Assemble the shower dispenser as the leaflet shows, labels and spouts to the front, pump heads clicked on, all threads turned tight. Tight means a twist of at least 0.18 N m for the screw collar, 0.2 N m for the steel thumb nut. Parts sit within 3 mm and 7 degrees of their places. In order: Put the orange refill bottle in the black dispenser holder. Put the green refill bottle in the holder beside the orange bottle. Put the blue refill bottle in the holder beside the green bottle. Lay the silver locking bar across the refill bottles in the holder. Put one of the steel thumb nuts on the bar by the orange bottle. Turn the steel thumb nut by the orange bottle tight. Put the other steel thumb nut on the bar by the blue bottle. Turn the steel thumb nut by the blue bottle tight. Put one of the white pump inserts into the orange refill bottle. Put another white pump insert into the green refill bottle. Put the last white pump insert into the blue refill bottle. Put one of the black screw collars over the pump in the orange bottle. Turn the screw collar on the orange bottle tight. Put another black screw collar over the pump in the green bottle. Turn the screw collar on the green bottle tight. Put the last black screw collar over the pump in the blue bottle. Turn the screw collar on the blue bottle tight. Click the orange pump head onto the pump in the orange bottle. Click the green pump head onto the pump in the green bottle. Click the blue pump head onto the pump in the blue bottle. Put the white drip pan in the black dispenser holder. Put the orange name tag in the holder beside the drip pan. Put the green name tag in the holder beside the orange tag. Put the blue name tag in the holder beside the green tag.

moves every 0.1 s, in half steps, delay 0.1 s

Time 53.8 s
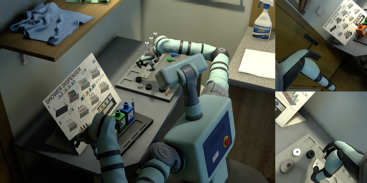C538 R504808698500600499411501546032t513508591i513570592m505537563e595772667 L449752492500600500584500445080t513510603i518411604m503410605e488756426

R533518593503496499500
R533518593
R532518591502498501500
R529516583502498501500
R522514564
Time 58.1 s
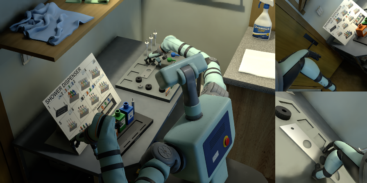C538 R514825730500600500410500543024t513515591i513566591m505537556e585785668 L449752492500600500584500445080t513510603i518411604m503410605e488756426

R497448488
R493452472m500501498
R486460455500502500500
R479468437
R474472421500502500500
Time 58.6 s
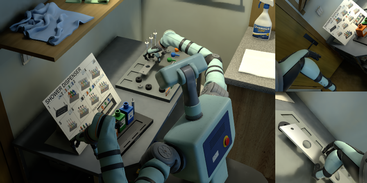C538 R512816724500600500410500544024t513515591i513566591m505538553e588780668 L449752492500600500584500445080t513510603i518411604m503410605e488756426

R472472415500504500500
R471472413
R470472410499502502500
R469472412497502501500
R471472413497502501500
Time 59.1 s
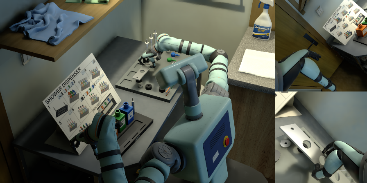C538 R503808699500600501412500547024t513515591i513566591m505538553e594772667 L449752492500600500584500445080t513510603i518411604m503410605e488756426

R471472413500502500500
R471470413500504500500
R469470412
R469472412497502501500
R471472413
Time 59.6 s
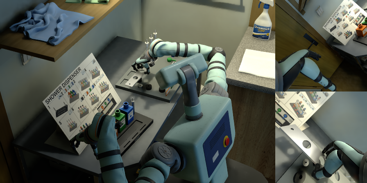C538 R495801675500600501413500549024t514515591i513566591m505538553e588770668 L449752492500600500584500445080t513510603i518411604m503410605e488756426

R471474413500502500500
R471472413500502500500
R471472413498502499500
R471474413498504499500
R469476412
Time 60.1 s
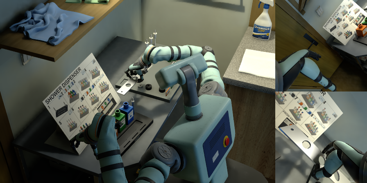C538 R488796654500600501414500551024t514515591i513565591m505538553e575769669 L449752492500600500584500445080t513510603i518411604m503410605e488756426

R469480412499502502500
R471482413
R472484411500502500500
R472486411500504500500
R472488411e416478466
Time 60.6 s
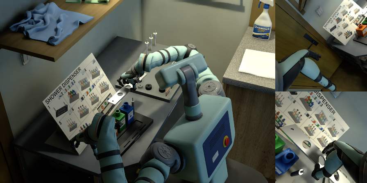C538 R478791627500600501416500554024t514515591i513565591m505538553e549762664 L449752492500600500584500445080t513510603i518411604m503410605e488756426

R471492413499502502500t500513496e419482461
R470496415e423480456
R475498423500502500500e431478454
R480500435
R487506454
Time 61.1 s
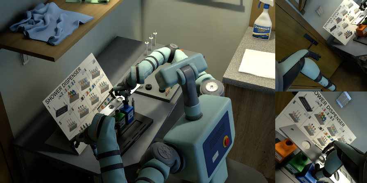C538 R470791604500600501417500556024t513515591i513565591m505538553e529755652 L449753491500600500584500445080t513510603i518411604m503410605e488756426

R494512471
R500520487
R502524496
R503514499
hold
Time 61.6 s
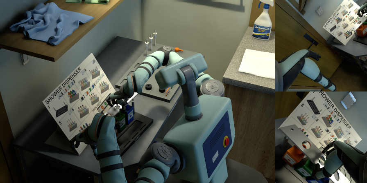C538 R468796598500600501417500556024t513515591i513566591m505538553e526757649 L449753492500600500584500445080t513510603i518411604m503410605e488756426

hold
hold
hold
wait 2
R505496503
hold
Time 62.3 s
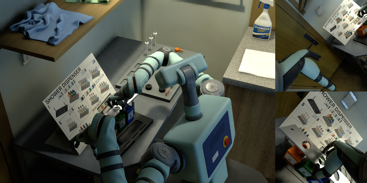C538 R468796598500600501417500556024t513515591i513566591m505538553e526758650 L449753492500600500584500445080t513510603i518411604m503410605e488756426

R505496503
hold
hold
hold
R501504498496498500500
R501510498494496499500
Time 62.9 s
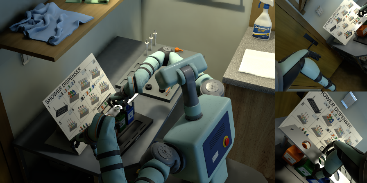C538 R468797599500600500417500556024t513515591i513566591m505538553e526759650 L449753492500600500584500445080t513510603i518411604m503410605e488756426

R502508501496498500500
R502508501
R503508499
R503508499
R503510499e497522501
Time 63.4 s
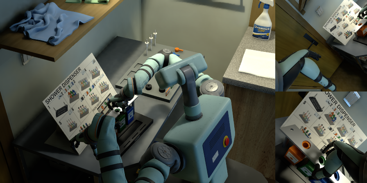C538 R468800598500600497416502554024t513515591i513566591m505538553e526762651 L449753492500600500584500445080t513510603i518411604m503410605e488756426

R504512500
R504512502
R502512501
R503506499
hold
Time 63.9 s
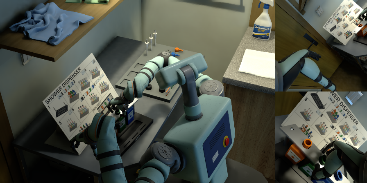C538 R468804598501600497416502554024t513515591i513566591m505538553e526766651 L449753492500600500584500445080t513510603i518411604m503410605e488756425

hold
Rt499510497i501490498
Rt500503499i501497499
Rt500499500i500501500
Rt500498500
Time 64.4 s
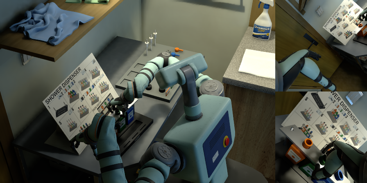C538 R468804598500600497416502554024t513515591i513566592m505538552e526766651 L449753492500600500584500445080t513510603i518411604m503410605e488756425

Rt500497500i500503500
Rt499497500i499503500
R504500502t500495502i500504502m500500502
hold
Ri500502501m500499507
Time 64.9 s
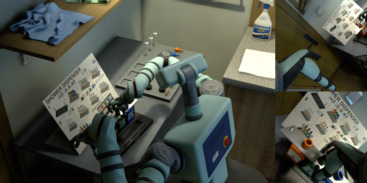C538 R468804598500600498416502554031t513510592i513570593m505538553e526766651 L449753492500600500584500445080t513510603i518411604m503410605e488756426

Rt500498500m500497508
Rm500499510
Rm500501508
R502502501m500502508
Rm500502506
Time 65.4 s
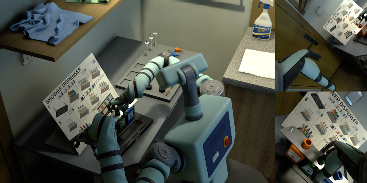C538 R468804598500600498416501554033t513508592i513571593m505535562e526765651 L449752491500600500584500445080t513510603i518411604m503410605e488756426

hold
R502504501m499502504
R501494503
R501480503
R502466501m500501500
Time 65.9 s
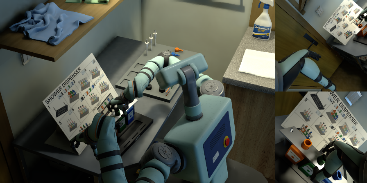C538 R468802598500600498416502554034t513508592i513571593m505537567e526764651 L449753492500600500584500445080t513510603i518411604m503410605e488756426

R504458500m500500496
R505460498m500499496
R504470500m500499497
R502484501
hold
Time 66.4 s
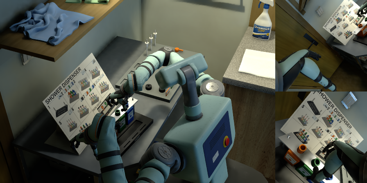C538 R468794598500600497416502554034t513508592i513571593m505537563e527758650 L449752491500600500584500445080t513510603i518411604m503410605e488756426

hold
hold
hold
Rt500499503i500502504m500500503
Rt502494509i502508510m500503518
Rt501488511i504514511m499521536
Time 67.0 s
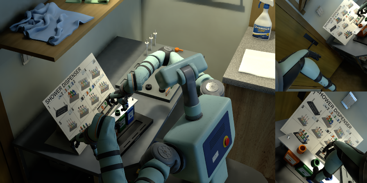C538 R468794598500600497416502554035t513507594i513573596m505536565e527758650 L449752491500600500584500445080t513510603i518411604m503410605e488756426

Rt500485507i504514506m500541536
Rt500489503i505506502m500548523
Rt499495501i504503500m502531507
Rt499497500m501517500
hold
